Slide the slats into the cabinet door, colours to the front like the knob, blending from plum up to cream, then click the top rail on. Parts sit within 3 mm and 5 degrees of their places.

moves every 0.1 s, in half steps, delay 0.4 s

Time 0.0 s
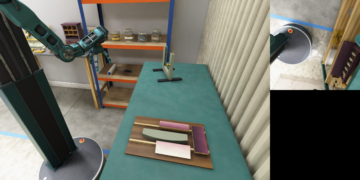C533 R426609503500600500588500452148t500416653i573542653m427542653e398565447

hold
R514512483501498494500t500506500i495497500m505497500
R532532457504492484500t500512500i490494500m510494500
R551550429504488476500t500511500i490494500m510494500
R561558412503484470500t500509500i491495500m509495500
R566558402501480470500t500506500i491495500m509495500
R567554396501478470500t500505500i491495500m509495500
R565548394499478470500t500505500i491495500m509495500
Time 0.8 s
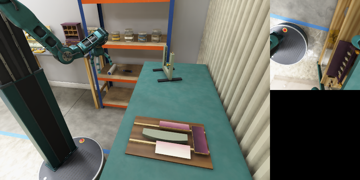C533 R432614496509600502590493456131t500426653i564537653m436537653e396568441

R563542390497476472500t500507500i491495500m509495500
R562532386495474473500t500508500i491495500m509495500
R560522383494472477500t500508500i491495500m509495500
R558514381492470479500t500508500i496498500m504498500
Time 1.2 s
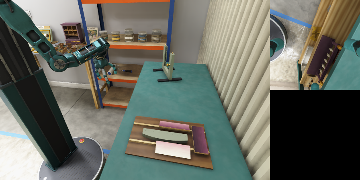C533 R446626475529595506592474469110t500434653i554531653m446531653e391572430

R556508379490470481500t500508500i496498500m503498500
R553500377489470485500t500508500
R549494374487470487500t500507499i485491497m515491497
R547486372487470489500t500501500i499500500m501499500
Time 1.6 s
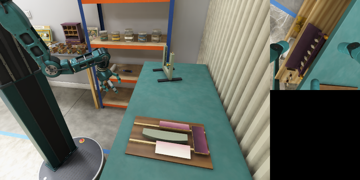C533 R459631451543590511590458489089t500443653i544525653m456525653e388574422

R543480372487468493500t500501500i502501500
R541472371486468495500
R537466373486468497500m497502500
R533458375486470499500
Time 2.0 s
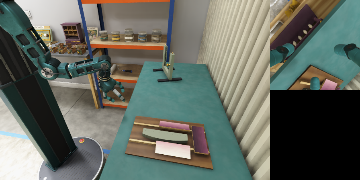C533 R469630426549586515586450511071t500451652i536521652m464521652e390574416

R529452374486470501500
R524448378488470503500
R520444379487470505500
R514438381487470507500
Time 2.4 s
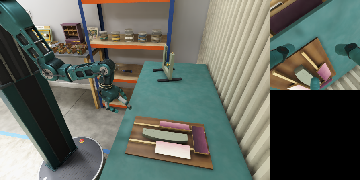C533 R476623400547586518579450535080t500451653i542524652m458524653e399571409

R510432382487470507500
R506428386489472509500
R501424390489474509500
R497420393489474511500
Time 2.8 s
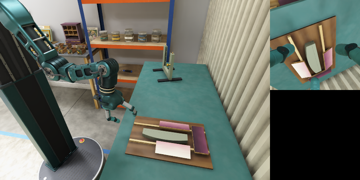C533 R480612374540589521571456555081t500451653i542524652m458524653e410564398

R495416395489474511500
R492414399489474511500
R488412400489474511500
R486410402489474511500
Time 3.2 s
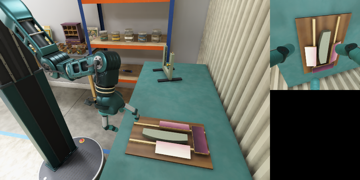C533 R480597351530593521561464571081t500451653i542524652m458524653e419553385

R486408402489474511500
R484410404487474511500
R481408406485474511500
R479408407485476511500
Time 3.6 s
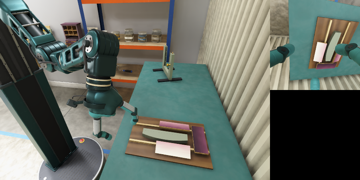C533 R478579330519596518548474584081t500451653i542524652m458524653e425539372

R477408409485476511500
R476414417485476509500
R477422425485478507500
R482434438487480505500
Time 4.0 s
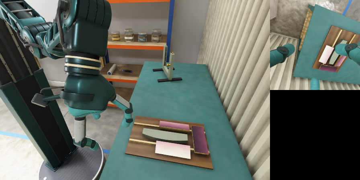C533 R474560310508599512534486593081t500451653i542524652m458524653e428521362

R485446452489484505500
R489466469494490503500
R495484485
R500496498498500500500
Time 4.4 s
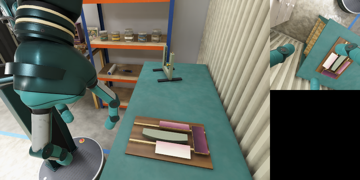C533 R469544294502600503518496598081t500451653i542524652m458524653e428505355

hold
R502502502
hold
hold
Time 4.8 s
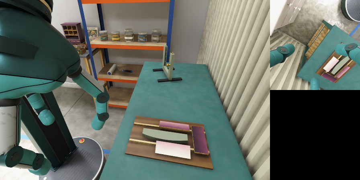C533 R468539290500600501514499599081t500451653i542524652m458524653e427500353

B500500503
B500500510
B500500522
R502500502 B500500534
R504500504 B500500545
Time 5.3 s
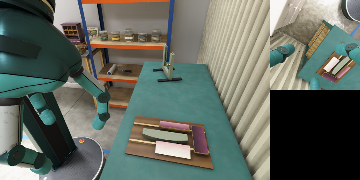C533 R468539290500600500514500599081t500451653i542524652m458524653e427501353

B500500554
R504500504 B500500562
B500500568
B500500574
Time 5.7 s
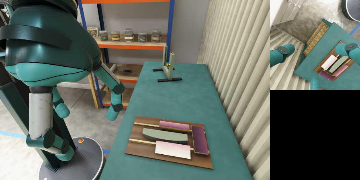C533 R475539296500600500509500600081t500451653i542524652m458524653e431501357

B500500579
R500498502500498500500 B500500583
B500500585
B500500585
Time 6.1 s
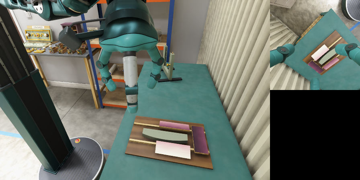C533 R498539324500600500489500599081t500451653i542524652m458524653e444501377

B500500583
B500500579
B500500575
B500500569
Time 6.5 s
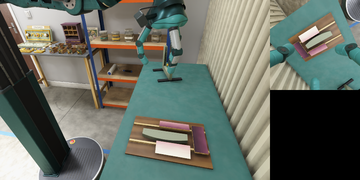C533 R516539356500600500468500595081t500451653i542524652m458524653e451501395

B500500562
R500500498 B500500553
B500500543
R500500496 B500500533
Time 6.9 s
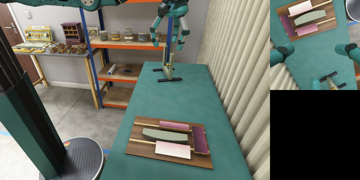C533 R528539400500600500445500584081t500451653i542524652m458524653e455501423

B500500522
R498500496500502500500 B500500511
R498500496 B505500498
R500500496 B515500483
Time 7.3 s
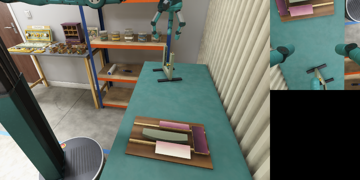C533 R529539426500600500434500575081t500451653i542524652m458524653e455501437

B530499467
R510504499 B544498453
R514510499 B554497442
B561496435
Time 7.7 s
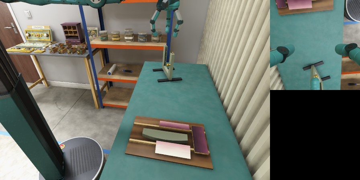C533 R530539430500600500433500574081t500451653i542524652m458524653e457501438

B565496432
R498498496 B565496433
B560496437
B552497444
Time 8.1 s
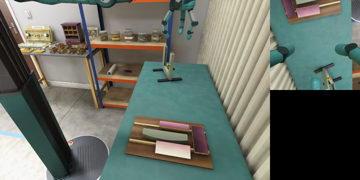C533 R546539410500600500444500583081t500451653i542524652m458524653e477501427

B542498456
B530499470
R494496503 B515499484
R493494507
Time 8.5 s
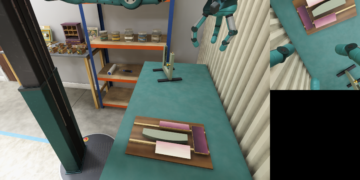C533 R566540380500600500461500592081t500451653i542524652m458524653e499501411

hold
hold
hold
hold
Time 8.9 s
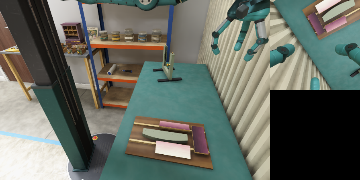C533 R573540368499600500468500595081t500451653i542524652m458524653e506501406

hold
R502502498
hold
hold
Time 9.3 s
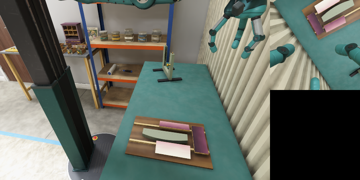C533 R570539369500600500468500595081t500451653i542524652m458524653e506501406

hold
B500500500
R502506500
R502514500e500512500
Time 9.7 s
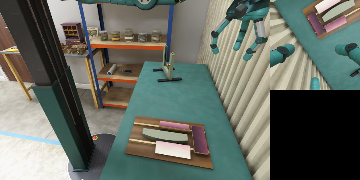C533 R571539368500600500468500595081t500451653i542524652m458524653e506501406

R500520500e500518500
R498524500e500526498
R498528500e500532500
R500538500e500538500
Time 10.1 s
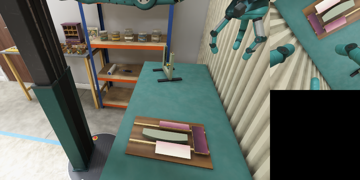C533 R571540368500600500468500595081t500451653i542524652m458524653e506502406

R502544500e500542500
R502552500e500548500
R500554500e500552500
R500550500e500550500
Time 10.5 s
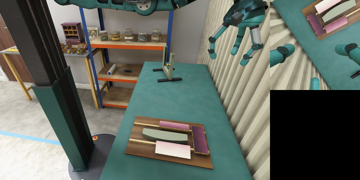C533 R571546368500600500468500595081t500451653i542524652m458524653e506509406

R500546500e500548500
R500546500e500546500
R500546500e500546500
R500548500e500548500
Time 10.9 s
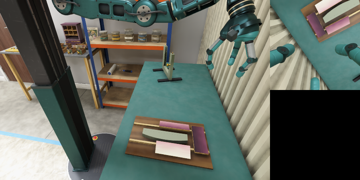C533 R571556368500600500468500595081t500451653i542524652m458524653e506519406

R500548500e500548500
R500548502e500548500
R500542500e500544500
R500544500e500546500
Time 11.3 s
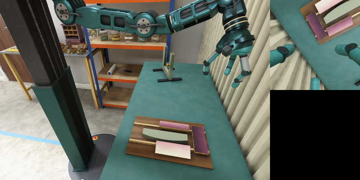C533 R571566368500600500468500595081t500451653i542524652m458524653e506529406

R500546500e500548500
R500548500e500550500
R500548500e500548500
R500546500e500546500
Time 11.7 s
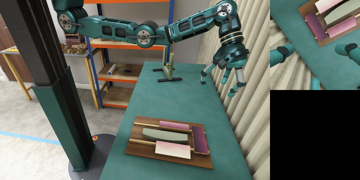C533 R571576368500600500468500595081t500451653i542524652m458524653e506538406

R500546500e500548500
R500548500e500548500
R498550500e500550500
R500546500e500546500
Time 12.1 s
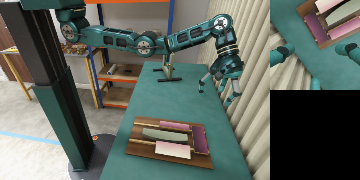C533 R571586368500600500468500595081t500451653i542524652m458524653e506548406

R500544500e500544500
R500542502e500544500
R500540502e500542500
R500542500e500542500
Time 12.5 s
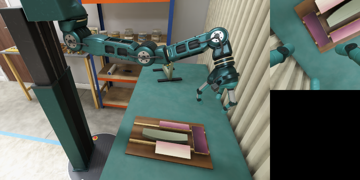C533 R571594368500600500468500595081t500451653i542524652m458524653e506556406

R500544500e500542500
R500538500e500540500
R500540500e500542500
R500542500e500542500
